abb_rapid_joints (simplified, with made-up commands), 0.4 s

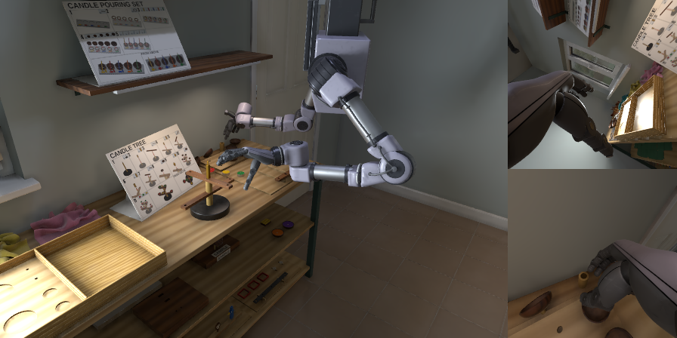R joints 8 17 81 -17 -60 93, 540 -475 114, 42 10 -90, 23 -97 -1, 42, tips 15 18 124, 23 75 125, 5 75 125, -11 40 66, -27 38 59. L joints -51 28 135 -74 -40 68, 314 365 309, 59 53 -61, -77 13 -62, 96, tips 15 12 123, 26 -105 124, 5 -106 125, -16 -106 122, -40 -102 103. Torso joints 561. Base. Camera 82 1401 851, 14 -89 -44, -99 -16 1
T_ROB_R: MoveAbsJ [8.0,16.7,81.2,-17.3,-60.2,92.6], v10, fine, tool0;
T_ROB_R: g_MoveTo 42.1;
T_ROB_R: Set_thumb [14.6,18.1,124.1];
T_ROB_R: Set_index [23.0,75.1,125.2];
T_ROB_R: Set_middle [5.0,75.3,125.0];
T_ROB_R: Set_ring [-11.3,40.4,66.0];
T_ROB_R: Set_little [-27.1,38.0,59.3];
T_ROB_L: MoveAbsJ [-51.4,27.9,134.6,-74.4,-39.6,68.1], v10, fine, tool0;
T_ROB_L: g_MoveTo 96.0;
T_ROB_L: Set_thumb [15.0,12.0,123.1];
T_ROB_L: Set_index [25.9,-105.4,124.4];
T_ROB_L: Set_middle [5.0,-106.2,125.3];
T_ROB_L: Set_ring [-16.1,-106.4,121.7];
T_ROB_L: Set_little [-39.7,-102.0,103.2];
Set_torso [560.7];
Set_base [0.0,0.0,0.0];

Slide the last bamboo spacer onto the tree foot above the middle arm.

T_ROB_R: MoveAbsJ [12.5,16.0,67.6,-24.4,-58.8,106.3], v150, fine, tool0;
T_ROB_R: g_MoveTo 42.3;
T_ROB_R: Set_thumb [14.7,18.0,124.2];
T_ROB_R: Set_index [22.6,75.2,125.2];
T_ROB_R: Set_ring [-11.5,40.3,65.4];
T_ROB_R: Set_little [-27.2,38.0,59.4];
T_ROB_L: MoveAbsJ [-51.4,28.1,134.6,-74.4,-39.7,68.2], v10, fine, tool0;
T_ROB_L: Set_thumb [15.0,11.9,123.1];
Set_base [-0.1,0.0,0.0];
